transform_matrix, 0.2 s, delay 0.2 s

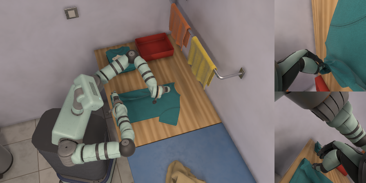R 240 248 887, -23 46 -86, -31 80 51, 25, tips 12 21 104, 18 58 105, 4 58 105. L 559 375 898, -32 64 -70, -93 -34 12, 0, tips 17 -44 101, 18 -51 107, 4 -35 99. Base. Camera 562 -625 2265, -10 57 -82, 98 18 0
right matrix: -0.923 -0.308 -0.232 0.240 -0.382 0.802 0.458 0.248 0.045 0.512 -0.858 0.887; gripper: 0.025; thumb: 0.012 0.021 0.104; index: 0.018 0.058 0.105; middle: 0.004 0.058 0.105
left matrix: 0.161 -0.934 -0.319 0.559 -0.693 -0.338 0.637 0.375 -0.703 0.119 -0.702 0.898; gripper: 0.000; thumb: 0.017 -0.044 0.101; index: 0.018 -0.051 0.107; middle: 0.004 -0.035 0.099
base: 0.000 0.000 0.000

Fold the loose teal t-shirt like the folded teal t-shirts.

right matrix: -0.923 -0.308 -0.231 0.240 -0.382 0.802 0.458 0.248 0.045 0.511 -0.858 0.887; thumb: 0.012 0.020 0.104
left matrix: 0.190 -0.943 -0.272 0.544 -0.779 -0.314 0.543 0.407 -0.598 0.109 -0.794 0.930; thumb: 0.019 -0.073 0.078; index: 0.015 -0.019 0.089; middle: 0.004 -0.033 0.098
